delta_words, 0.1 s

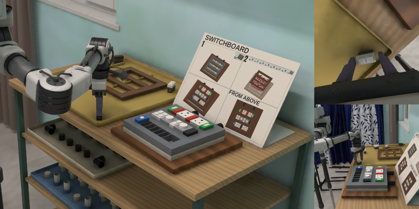R -166 776 1664, 0 100 0, 8 0 -100, 57. Base. Camera 818, 2 41 91, 100 -5 0

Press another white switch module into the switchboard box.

R right 0 tipaway 0 close 40 B500500500
